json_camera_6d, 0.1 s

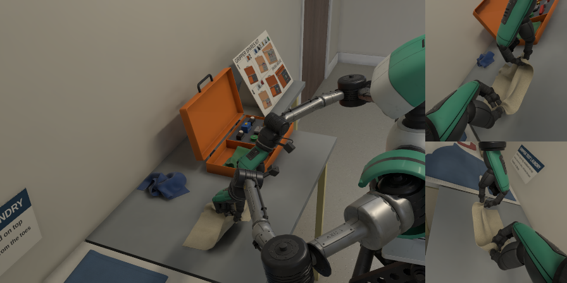R 129 149 1534, 11 84 53, -90 31 -31, 1, tips 16 42 122, 23 57 125, 7 57 124, -10 43 56, -22 41 51. L 64 225 1417, 10 87 48, 56 35 -75, 1, tips 17 -42 122, 23 -59 125, 7 -57 124, -10 -43 56, -22 -42 51. Base. Camera 1838, -6 -86 -51
{"right": {"position": [0.129, 0.149, 1.534], "rotation": [0.424, 0.440, -0.792, -0.900, 0.306, -0.312], "gripper": 0.001, "thumb": [0.016, 0.042, 0.122], "index": [0.023, 0.057, 0.125], "middle": [0.007, 0.057, 0.124], "ring": [-0.010, 0.043, 0.056], "little": [-0.022, 0.041, 0.051]}, "left": {"position": [0.064, 0.225, 1.417], "rotation": [0.821, -0.343, 0.457, 0.563, 0.351, -0.748], "gripper": 0.001, "thumb": [0.017, -0.042, 0.122], "index": [0.023, -0.059, 0.125], "middle": [0.007, -0.057, 0.124], "ring": [-0.010, -0.043, 0.056], "little": [-0.022, -0.042, 0.051]}, "base": [0.000, 0.000, 0.000]}

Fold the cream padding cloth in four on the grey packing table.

{"right": {"position": [0.149, 0.164, 1.533], "rotation": [0.431, 0.437, -0.789, -0.893, 0.330, -0.305], "gripper": 0.000, "thumb": [0.017, 0.051, 0.119], "index": [0.023, 0.052, 0.122], "middle": [0.006, 0.051, 0.121], "ring": [-0.010, 0.042, 0.056], "little": [-0.021, 0.041, 0.052]}, "left": {"position": [0.084, 0.240, 1.415], "rotation": [0.831, -0.333, 0.446, 0.546, 0.335, -0.768], "gripper": 0.000, "thumb": [0.016, -0.052, 0.118], "index": [0.022, -0.054, 0.123], "middle": [0.006, -0.053, 0.122], "ring": [-0.010, -0.044, 0.056], "little": [-0.021, -0.041, 0.051]}, "base": [0.000, 0.000, 0.000]}
